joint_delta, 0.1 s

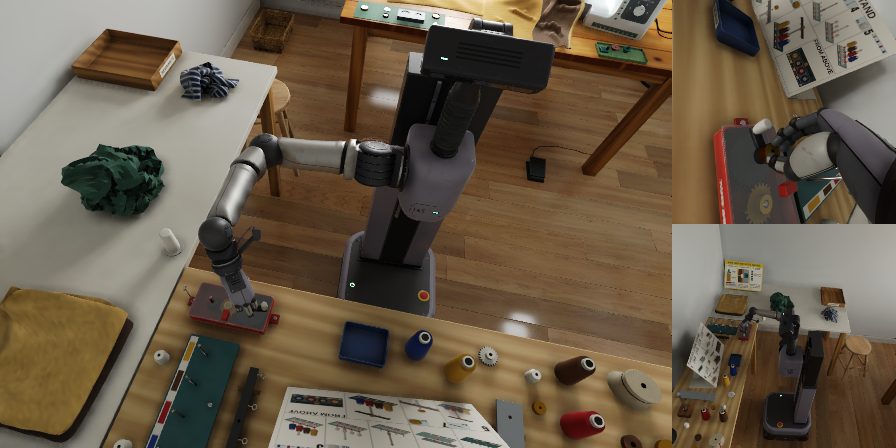R joints 116 95 73 95 -69 -68 -39, 435 -406 843, 1 0 -100, 81 58 1, 10, tips 13 28 103, 19 50 104, 5 52 105, -9 36 48. Torso joints 610. Base. Camera 761 -202 1728, -55 -3 -83, -14 99 6

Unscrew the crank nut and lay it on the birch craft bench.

R503500504502493493512490t501504499i500499499m500498498r500500500 B500500500
